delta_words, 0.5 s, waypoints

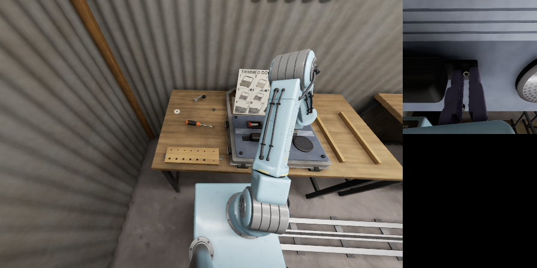R 461 646 421, -1 100 -1, 99 1 17, 8. Base. Head 0 55. Camera 741, 0 82 57, 100 0 0

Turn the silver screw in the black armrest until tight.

R left 1 near 3 cw 68 tipright 1 close 8 B500500500
